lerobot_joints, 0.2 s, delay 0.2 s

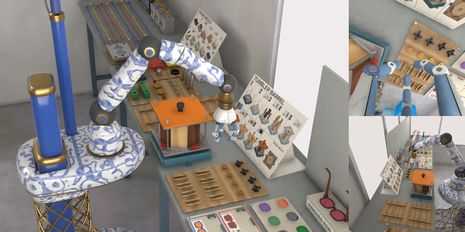R joints 15 29 -6 94 4 58 73, 518 -159 157, -1 1 -100, -8 -100 -1, 34, tips 0 -25 147, 21 13 147, -21 12 146. Torso joints 540. Base. Camera -224 -1748 1349, 27 80 -53, 95 -32 0
{"j1.pos": 14.7, "j2.pos": 28.9, "j3.pos": -6.1, "j4.pos": 93.7, "j5.pos": 3.7, "j6.pos": 58.0, "j7.pos": 72.7, "grip.pos": 24, "thumb_x.pos": 0.0, "thumb_y.pos": -24.9, "thumb_z.pos": 146.7, "index_x.pos": 21.4, "index_y.pos": 12.6, "index_z.pos": 146.7, "middle_x.pos": -21.3, "middle_y.pos": 12.3, "middle_z.pos": 146.4, "t1.pos": 539.8, "forward.pos": 0.0, "left.pos": 0.0, "turn_left.pos": 0.0}

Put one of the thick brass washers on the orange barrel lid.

{"j1.pos": 17.1, "j2.pos": 38.7, "j3.pos": -4.0, "j4.pos": 96.1, "j5.pos": 3.7, "j6.pos": 45.1, "j7.pos": 71.9, "grip.pos": 24, "thumb_x.pos": 0.0, "thumb_y.pos": -25.1, "thumb_z.pos": 146.2, "index_x.pos": 22.1, "index_y.pos": 12.1, "index_z.pos": 146.7, "middle_x.pos": -21.3, "middle_y.pos": 12.5, "middle_z.pos": 146.4, "t1.pos": 539.2, "forward.pos": 0.0, "left.pos": 0.1, "turn_left.pos": 0.0}
